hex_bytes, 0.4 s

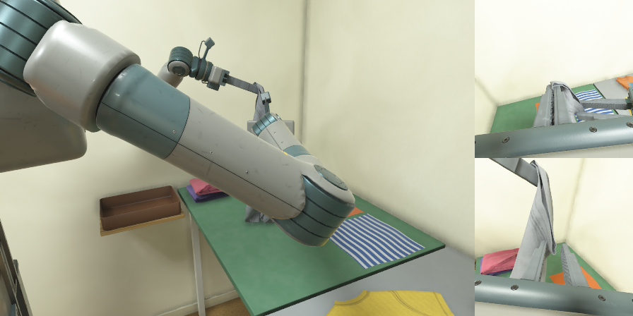R 104 252 1011, 12 22 97, 99 0 -13, 30. L 58 135 1070, 90 38 23, 25 -1 -97, 3. Base. Camera 1414, -1 33 94, 100 3 0

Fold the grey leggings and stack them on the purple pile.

7F17FB81680180F7F1E4A800800800800800800FFF800800800
